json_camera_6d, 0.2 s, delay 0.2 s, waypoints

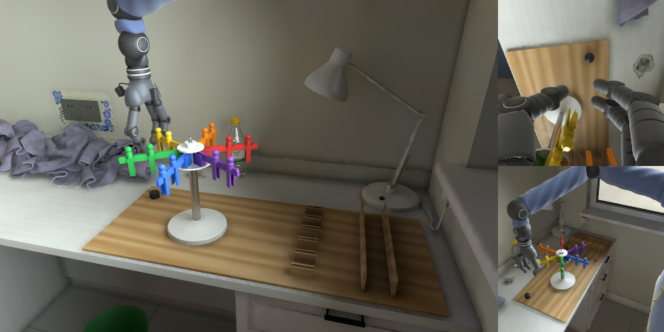R -282 -70 1003, 4 91 40, 42 -38 82, 36, tips 0 -31 175, 15 28 177, -15 28 177. Base. Camera 558, -1 -91 -41
{"arm": {"position": [-0.282, -0.070, 1.003], "rotation": [-0.904, -0.136, 0.405, 0.425, -0.384, 0.820], "gripper": 0.036, "thumb": [0.000, -0.031, 0.175], "index": [0.015, 0.028, 0.177], "middle": [-0.015, 0.028, 0.177]}, "base": [0.000, 0.000, 0.000]}

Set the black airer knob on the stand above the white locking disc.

{"arm": {"position": [-0.291, -0.048, 1.022], "rotation": [-0.908, -0.143, 0.393, 0.417, -0.390, 0.821], "gripper": 0.044, "thumb": [0.000, -0.034, 0.177], "index": [0.015, 0.032, 0.178], "middle": [-0.015, 0.032, 0.178]}, "base": [0.000, 0.000, 0.000]}
